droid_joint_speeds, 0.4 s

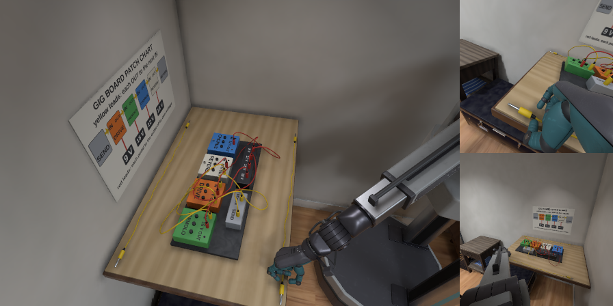R joints -48 69 88 -18 -28 60, 498 505 24, -6 38 -92, 99 15 0, 9, tips 18 28 104, 18 68 106, 7 36 86, -9 31 79, -18 32 70. Torso joints 695. Base. Camera 548 820 902, 25 -64 -72, -94 -35 -1

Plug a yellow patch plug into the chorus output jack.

[-0.04, -0.01, 0.030, -0.09, -0.02, 0.17, 0.90, 0.000, 0.000, 0.000, 0.000, 0.000, 0.000, 0.000, 0.000, 0.000, 0.000, 0.000, 0.000, 0.000, 0.000, 0.000, 0.000, 0.000, 0.000, 0.000]
